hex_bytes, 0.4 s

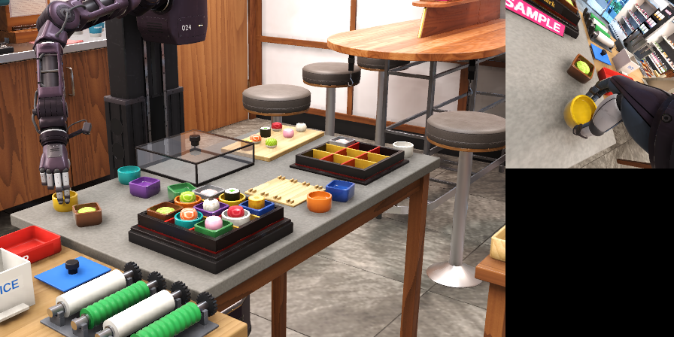R -442 571 1513, 0 100 0, 23 0 -97, 54, tips 13 5 104, 20 71 105, 6 71 105, -8 34 56, -18 33 50. Base. Camera 607, 0 32 95, 100 1 0

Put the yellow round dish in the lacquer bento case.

7FE8077A38008008008B780B8797F37F47C48008007BB7F58008017E080D8007DF800800800
